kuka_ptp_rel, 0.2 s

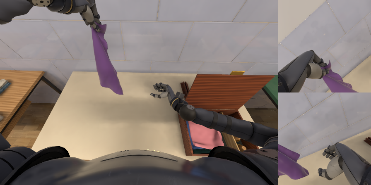R joints 22 58 -66 130 -25 -41 151, 449 -90 221, 35 84 -42, 92 -39 0, 45, tips 15 17 124, 21 77 125, 4 77 125, -13 78 122, -28 79 110. L joints 114 54 -89 117 65 -68 59, 563 168 516, 33 -7 -94, -93 18 -33, 0, tips 15 -40 125, 20 -50 125, 5 -49 125, -13 -47 122, -27 -49 110. Torso joints 811. Base. Head 0 57. Camera 120 0 709, 54 0 -84, 0 -100 0

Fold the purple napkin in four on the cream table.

; hold
